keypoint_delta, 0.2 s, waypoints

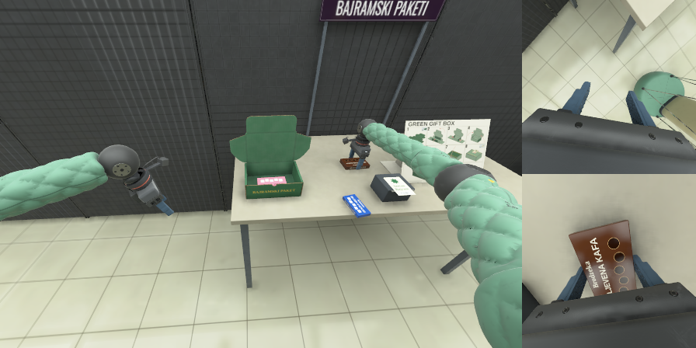R 521 626 879, 0 100 0, -12 0 99, 79. L -322 491 444, 21 97 16, 62 0 -79, 65. Base. Camera 642, 0 63 78, 100 0 0

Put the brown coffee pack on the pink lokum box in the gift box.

R500491499499501505500501496 L500500500500500500500500500 B500500500
